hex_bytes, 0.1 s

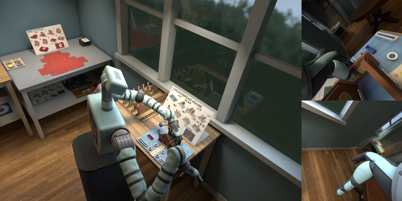R 262 1019 599, 0 100 0, 93 0 -35, 81, tips 13 -10 103, 18 89 104, 3 90 105. L 243 1213 1018, 3 100 -3, -67 4 75, 3, tips 12 -32 105, 18 -47 106, 3 -48 106. Base. Camera 1297, 3 64 77, 100 -5 0

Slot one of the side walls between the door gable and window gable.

80080080080080080000080080080080080080080080080080380482D800800800FFF800800800800800800800800800800800800
